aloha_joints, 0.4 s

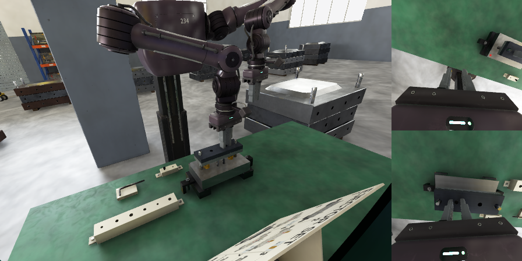R joints 88 7 -107 86 -73 -1 159, 443 24 144, 0 0 -100, 18 -98 0, 17. L joints 128 59 -133 135 -70 6 -4, 342 235 245, 0 0 -100, 26 -97 0, 25. Torso joints 850. Base. Camera 901 -290 481, -82 36 -45, 44 90 -7
[2.231, 1.027, -2.320, 2.364, -1.225, 0.111, -0.078, 0.23, 1.537, 0.116, -1.868, 1.495, -1.268, -0.014, 2.770, 0.15, 0.850, 0.000, 0.000, 0.000]

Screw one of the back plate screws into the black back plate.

[2.235, 1.027, -2.318, 2.367, -1.229, 0.115, -0.076, 0.23, 1.605, 0.149, -1.875, 1.577, -1.272, 0.029, 2.746, 0.20, 0.849, 0.000, 0.000, 0.000]
